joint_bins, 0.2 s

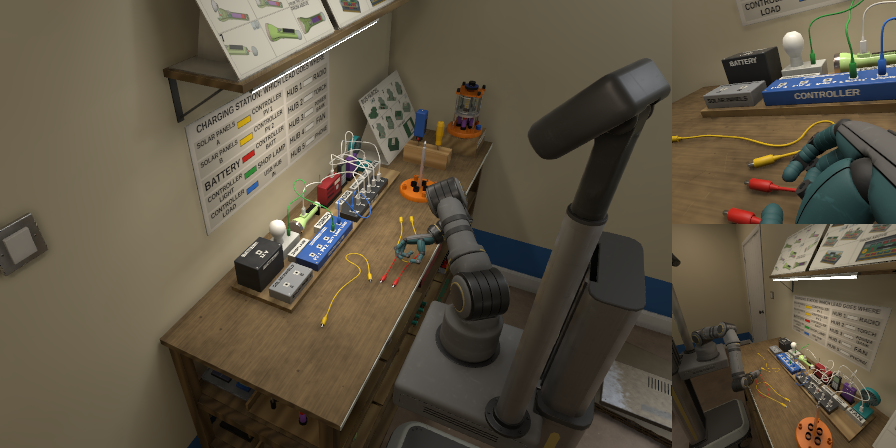R joints 51 65 -29 84 73 100 -88, 305 -272 52, 2 84 -54, 100 -3 0, 13, tips 14 22 91, 14 58 92, 5 37 63. Torso joints 571. Base. Camera 16 789 1002, 36 -72 -60, -90 -44 0

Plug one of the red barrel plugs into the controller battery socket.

122 124 132 151 134 115 117 40 128 128 128 128 128 128 128 128 128 128 128 128 128
